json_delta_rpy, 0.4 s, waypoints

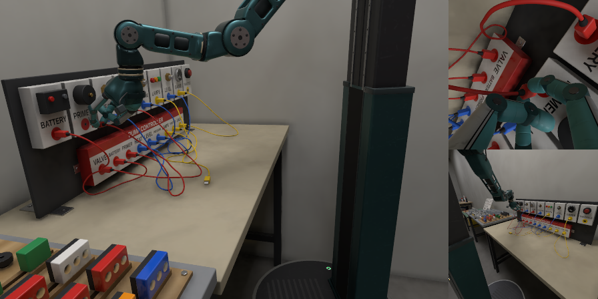R 650 152 201, 68 -20 -71, 68 -20 70, 23, tips 0 27 114, 13 8 151, -14 8 151. Base. Camera 312 963 372, 3 -95 -30, -100 -1 -5

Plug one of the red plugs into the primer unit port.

{"arm": {"position": {"x": 2.5, "y": -0.5, "z": 0.4}, "rotation": {"roll": -0.3, "pitch": -0.4, "yaw": 0.0}, "grip": 0.05, "thumb": {"thumb_x": 0.0, "thumb_y": -0.2, "thumb_z": -0.7}, "index": {"index_x": -18.1, "index_y": -10.5, "index_z": -11.4}, "middle": {"middle_x": 18.8, "middle_y": -10.9, "middle_z": -12.5}}, "base": {"forward": 0.2, "left": 0.0, "turn_left": 0.0}}
